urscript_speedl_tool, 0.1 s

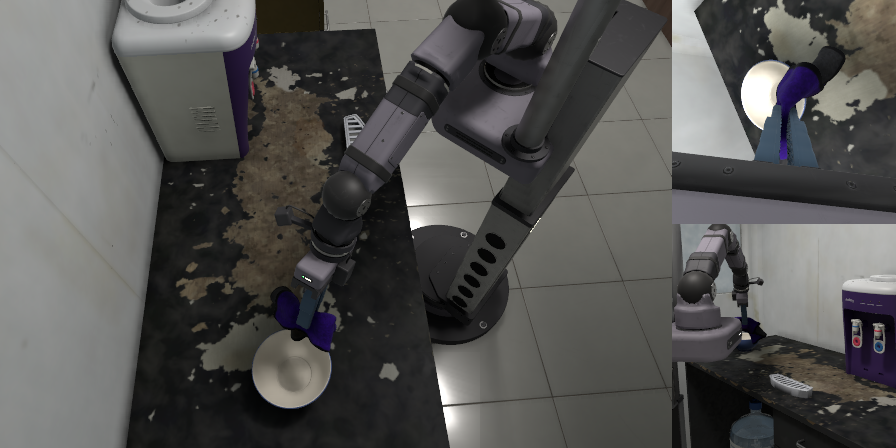R -51 830 298, -25 91 -34, 44 42 79, 9. Camera 989, 0 86 51, 100 0 0

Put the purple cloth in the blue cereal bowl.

speedl(in_tool([-0.122, -0.159, 0.081, 0.24, 0.11, 0.24]), a=5)
rq_move(247)
